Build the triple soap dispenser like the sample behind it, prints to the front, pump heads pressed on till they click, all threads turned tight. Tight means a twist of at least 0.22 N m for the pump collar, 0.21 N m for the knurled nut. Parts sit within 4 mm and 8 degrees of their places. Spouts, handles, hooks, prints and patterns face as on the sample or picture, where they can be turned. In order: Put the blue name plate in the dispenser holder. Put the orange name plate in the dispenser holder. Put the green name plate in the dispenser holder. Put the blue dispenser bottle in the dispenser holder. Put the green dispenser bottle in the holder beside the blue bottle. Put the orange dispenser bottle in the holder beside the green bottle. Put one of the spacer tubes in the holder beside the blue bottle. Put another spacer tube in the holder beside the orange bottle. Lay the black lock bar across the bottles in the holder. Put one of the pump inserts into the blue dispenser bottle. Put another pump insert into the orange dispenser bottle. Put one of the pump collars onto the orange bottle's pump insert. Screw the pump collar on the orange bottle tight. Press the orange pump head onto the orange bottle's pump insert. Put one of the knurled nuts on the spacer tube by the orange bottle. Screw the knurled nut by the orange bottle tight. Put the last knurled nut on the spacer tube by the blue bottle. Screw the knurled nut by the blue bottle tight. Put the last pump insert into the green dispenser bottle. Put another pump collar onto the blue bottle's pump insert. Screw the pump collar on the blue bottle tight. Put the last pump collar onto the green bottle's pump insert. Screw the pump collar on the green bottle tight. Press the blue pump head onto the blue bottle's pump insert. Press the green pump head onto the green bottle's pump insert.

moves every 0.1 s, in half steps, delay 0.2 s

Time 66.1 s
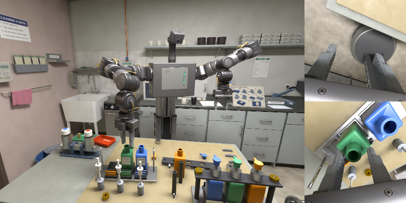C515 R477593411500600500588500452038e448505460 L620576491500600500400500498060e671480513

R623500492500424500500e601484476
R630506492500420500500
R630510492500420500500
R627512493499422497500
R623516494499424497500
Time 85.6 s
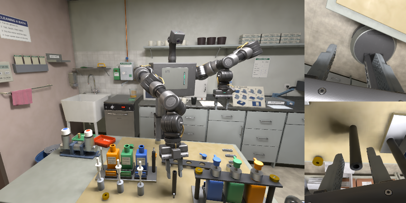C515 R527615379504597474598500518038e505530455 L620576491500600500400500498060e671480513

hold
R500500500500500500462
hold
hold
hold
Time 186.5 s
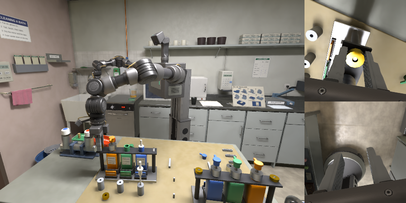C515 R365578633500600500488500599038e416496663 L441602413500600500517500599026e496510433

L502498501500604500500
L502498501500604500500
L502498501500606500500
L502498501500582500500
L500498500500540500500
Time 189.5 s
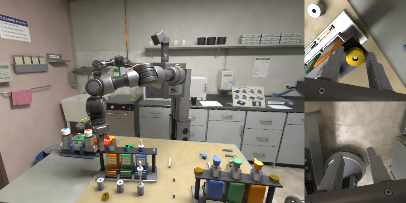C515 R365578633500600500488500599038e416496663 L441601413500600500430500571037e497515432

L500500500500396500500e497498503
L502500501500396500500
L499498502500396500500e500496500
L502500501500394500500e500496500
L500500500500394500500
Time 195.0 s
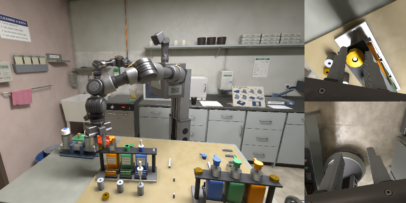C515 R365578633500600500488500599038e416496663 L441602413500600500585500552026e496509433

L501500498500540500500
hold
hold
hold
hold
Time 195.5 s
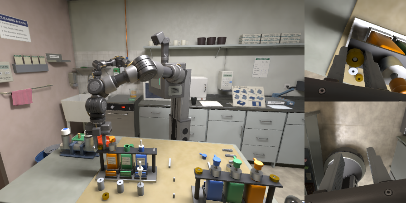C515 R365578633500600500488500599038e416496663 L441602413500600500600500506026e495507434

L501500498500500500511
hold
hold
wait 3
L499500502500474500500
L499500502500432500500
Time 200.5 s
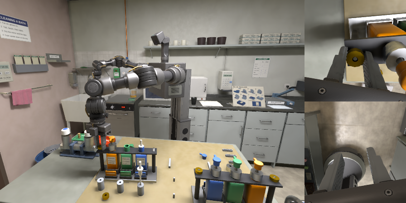C515 R365578633500600500488500599038e416496663 L441602413500600500592500460027e497517432

L500502500500602500500
L500502500500606500500e496478505
L499502502500608500500
L499502502500608500500
L499502502500608500500
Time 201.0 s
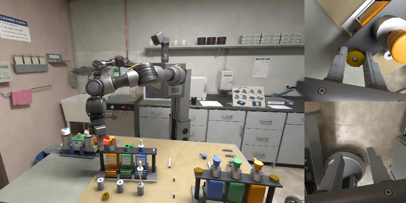C515 R365578633500600500488500599038e416496663 L442602413500600500533500406027e496512433

L499502502500608500500e497496503
L499502502501608498500e500502500
L499502502500608500500e497504501
L499502502500606500500e501508498
L499500502500608500500
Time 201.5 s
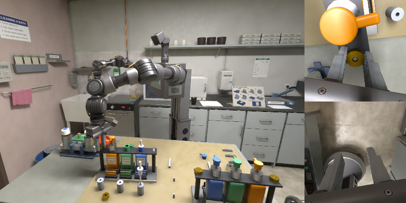C515 R365578633500600500488500599038e416496663 L441602413500600500437500423027e496510433

L499500502500608500500e500502500
L501500503500608500500
L501500503500608500500e497496503
L501500503500608500500e497502501
L501500503500606500500e501508498
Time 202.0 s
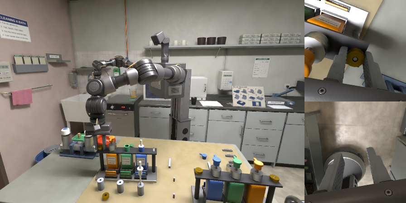C515 R365578633500600500488500599038e416496663 L441602413500600500401500514027e496510433

L501500503500608500500
L501500503500610500500e500500500
L501500503500608500500e497506501
L501500503500608500500e497504501
L501500503498608499500e497502501
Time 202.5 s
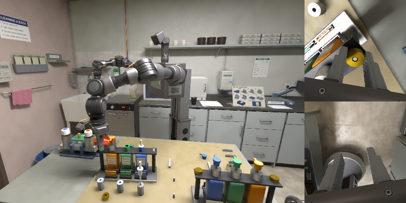C515 R365578633500600500488500599038e416496663 L441602413500600500460500592027e496511433

L501500503498606499500e497504501
L502500501500608500500
L502500501500608500500e500500500
L502500501500608500500
L502500501500608500500
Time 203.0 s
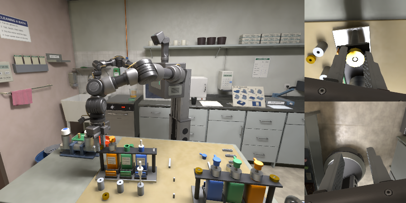C515 R365578633500600500488500599038e416496663 L441602413500600500557500582027e496510433

L502500501500608500500
L502500501498584499500
L500500500498542499500
hold
hold
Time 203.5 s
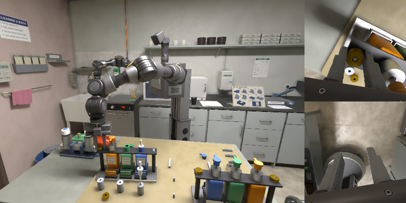C515 R365578633500600500488500599038e416496663 L441602413500600500600500508027e495507434

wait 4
L500502500
hold
hold
L500502500500500500511
hold
hold
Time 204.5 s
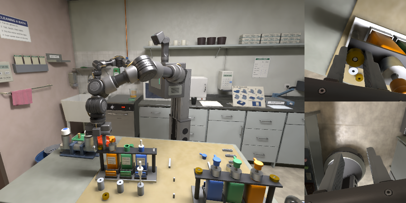C515 R365578633500600500488500599038e416496663 L441602413500600500600500506027e495507434

L500500500
L500498500500476500500
L502498501500432500500
L502500501500402500500
L500500500502394501500
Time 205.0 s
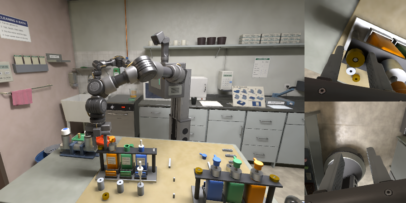C515 R365578633500600500488500599038e416496663 L441602413500600500598500521038e495507434

L500500500500392500500
L501500498500392500500
L500500500500392500500
L502500501500394500500
L500500500500392500500e500506500
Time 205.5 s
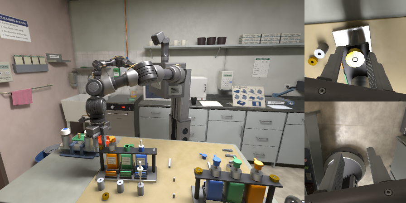C515 R365578633500600500488500599038e416496663 L441602413500600500525500597038e496514432

L500500500500392500500
L499498502500392500500e500500500
L500500500500394500500e500496500
L500500500500392500500
L500500500500392500500e500500500
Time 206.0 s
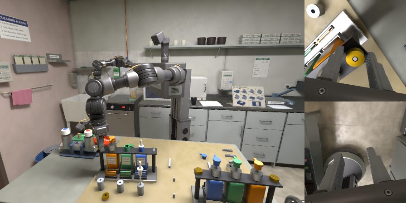C515 R365578633500600500488500599038e416496663 L441602413500600500431500572038e496515432

L500500500500392500500
L500500500500392500500e500498500
L502500501500392500500e503494499
L501498503500392500500
L500498500500392500500e501502498
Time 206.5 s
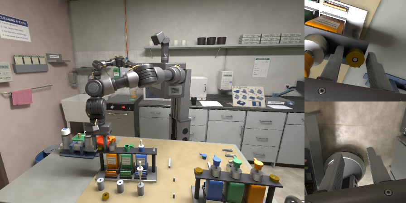C515 R365578633500600500488500599038e416496663 L441602413500600500402500479038e497515432

L501500498500392500500e497494503
L500500500500392500500
L499500502500392500500e501504498
L500500500500390500500e501500498
L502500501500392500500e500494500
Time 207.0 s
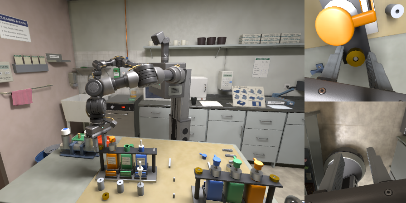C515 R365578633500600500488500599038e416496663 L441602413500600500467500406038e497516432

L502500501500394500500
L500498500500392500500e497500503
L501502498502392501500e500496500
L500500500500392500500
L500498500500408500500
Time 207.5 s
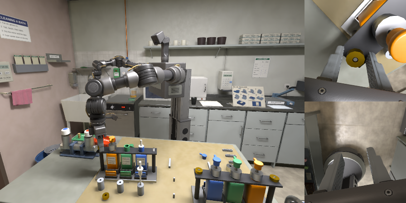C515 R365578633500600500488500599038e416496663 L441602413500600500563500422038e496515432

L502500501500436500500
L502500501500464500500
L500500500500486500500
hold
hold
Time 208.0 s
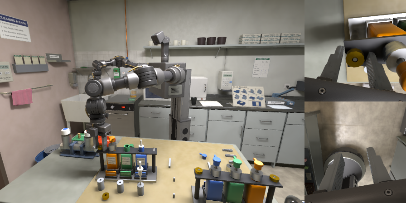C515 R365578633500600500488500599038e416496663 L441602413500600500594500465038e497518432

L500500500500500500463
hold
hold
hold
hold
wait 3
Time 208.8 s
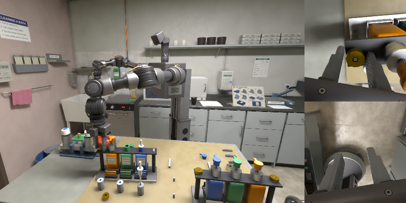C515 R365578633500600500488500599038e416496663 L441602413500600500594500465027e496518432

L500500500500510500500
L500502500500524500500
L500502500500550500500e500486500
L500502500500582500500
L500502500500600500500
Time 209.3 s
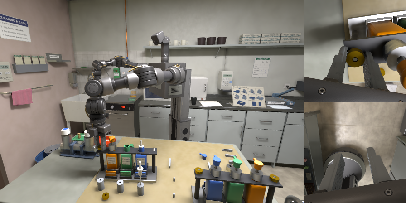C515 R365578633500600500488500599038e416496663 L441602413500600500588500453027e496516432

L499502502500606500500
L499502502500610500500
L499502502500608500500
L499502502500608500500
L499502502500608500500e497494503
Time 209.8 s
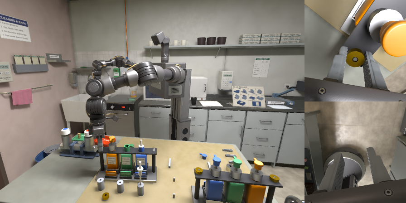C515 R365578633500600500488500599038e416496663 L441602413500600500512500401027e496512433

L499502502500608500500e500500500
L499502502500608500500
L499502502500610500500e500500500
L499500502500608500500e497506501
L499500502500608500500
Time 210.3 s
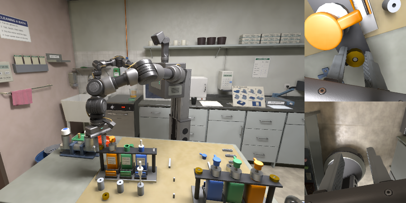C515 R365578633500600500488500599038e416496663 L441602413500600500422500438027e496511433

L501500503500608500500e500502500
L501500503500608500500
L501500503500608500500e497504501
L501500503500608500500e501506498
L501500503500608500500
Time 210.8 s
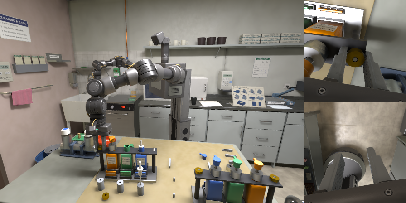C515 R365578633500600500488500599038e416496663 L441603413500600500406500535027e496511433

L501500503500608500500e500500500
L501500503500608500500e497508501
L501500503498608499500e497506501
L501500503498608499500
L501500503500608500500e500500500
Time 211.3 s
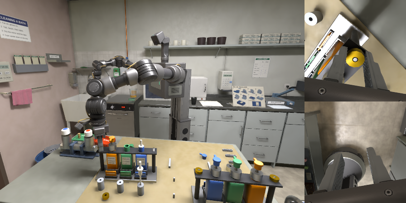C515 R365578633500600500488500599038e416496663 L441603413500600500480500598027e496511433

L501500503500608500500e500504500
L502500501500608500500
L502500501500608500500e500500500
L500500500500606500500
L500500500500606500500
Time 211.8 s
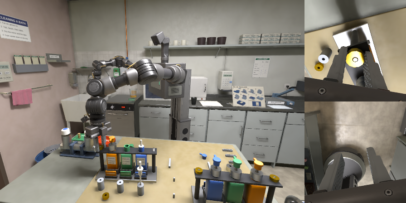C515 R365578633500600500488500599038e417496663 L441603413500600500574500568027e496511433

L500500500500584500500
L500500500500540500500
hold
hold
hold
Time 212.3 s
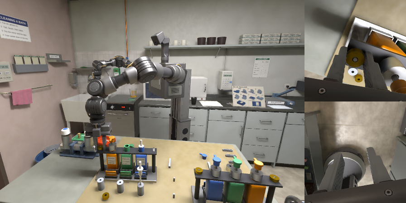C515 R365578633500600500488500599038e416496663 L441603413500600500600500506027e495508434

L500500500500500500510
hold
hold
hold
L502500501500476500500
L502500501500432500500
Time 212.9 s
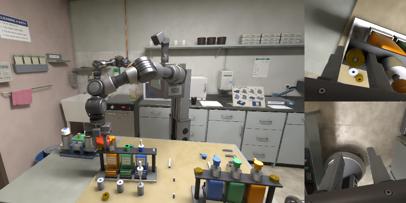C515 R365578633500600500488500599038e416496663 L441603413500600500600500506037e495508434

L500500500500402500500
L500500500500394500500
L500500500500394500500
L500500500500392500500
L502500501500390500500
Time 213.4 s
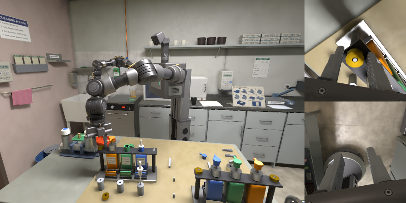C515 R365578633500600500488500599038e416496663 L441603413500600500570500571037e496513433

L500500500500392500500e500510500
L500500500500394500500
L500500500500392500500e500500500
L500500500500392500500e500492500
L500500500500392500500
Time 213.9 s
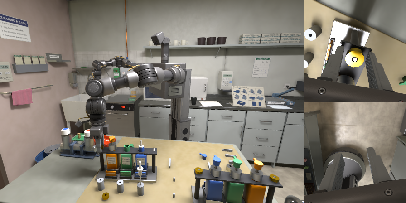C515 R365578633500600500488500599038e416496663 L441603413500600500475500597037e497516432

L502500501500394500500e503502499
L500500500500392500500e500494500
L500500500500408500500
L500500500500436500500
L502502501500464500500
